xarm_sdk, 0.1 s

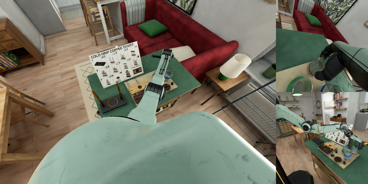R 520 -661 97, 0 0 -100, 50 -87 0, 62, tips 19 15 149, 30 96 150, 9 96 150, -13 48 79. Camera 84 -41 833, 40 -30 -86, -60 -80 0
arm.set_servo_cartesian([520.5, -661.2, 96.9, 180.0, 0.1, 30.0])
arm.set_gripper_position(457)
arm.move_thumb(19.0, 15.3, 148.7)
arm.move_index(30.4, 96.3, 150.0)
arm.move_middle(8.5, 96.4, 149.9)
arm.move_ring(-13.3, 48.5, 79.4)

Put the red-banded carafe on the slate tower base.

arm.set_servo_cartesian([519.2, -661.7, 97.5, 180.0, 0.1, 30.0])
arm.set_gripper_position(459)
arm.move_thumb(19.1, 15.1, 148.7)
arm.move_index(30.4, 96.5, 150.0)
arm.move_middle(8.5, 95.9, 149.8)
arm.move_ring(-13.3, 48.8, 78.7)
